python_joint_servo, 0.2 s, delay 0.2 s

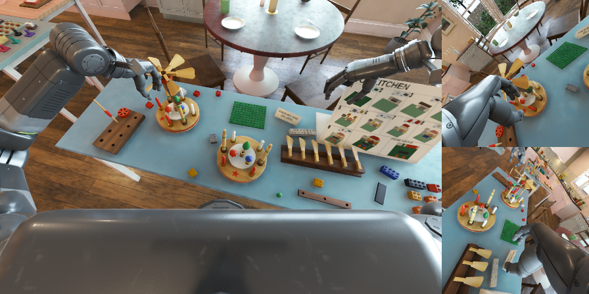R joints 41 64 -19 92 99 -90 -48, 432 -380 331, 0 0 -100, 42 91 0, 51, tips 15 14 124, 24 79 125, 6 80 125, -10 40 66, -21 39 60. L joints 53 55 -43 117 58 -80 31, 467 229 323, 1 0 -100, -95 31 -1, 30, tips 15 -25 124, 24 -69 125, 6 -70 125, -10 -40 66, -21 -40 59. Torso joints 372. Base. Head 0 62. Camera 57 -1 704, 47 0 -88, 0 -100 0
right.servo_j([0.709, 1.113, -0.326, 1.603, 1.721, -1.574, -0.843])
right.gripper.move(0.051)
right.move_thumb(0.015, 0.014, 0.124)
right.move_index(0.024, 0.079, 0.125)
right.move_middle(0.006, 0.080, 0.125)
right.move_ring(-0.010, 0.040, 0.066)
right.move_little(-0.021, 0.039, 0.060)
left.servo_j([0.926, 0.959, -0.743, 2.048, 1.013, -1.402, 0.534])
left.gripper.move(0.030)
left.move_thumb(0.015, -0.025, 0.124)
left.move_index(0.024, -0.069, 0.125)
left.move_middle(0.006, -0.070, 0.125)
left.move_ring(-0.010, -0.040, 0.066)
left.move_little(-0.021, -0.040, 0.059)
torso.move(0.372)
base.move(0.000, 0.000, 0.000)
head.move(0.002, 1.083)

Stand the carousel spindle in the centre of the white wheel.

right.servo_j([0.708, 1.113, -0.327, 1.604, 1.720, -1.573, -0.843])
right.move_ring(-0.010, 0.041, 0.065)
left.servo_j([0.894, 1.105, -0.683, 1.841, 1.140, -1.271, 0.332])
left.move_ring(-0.010, -0.041, 0.066)
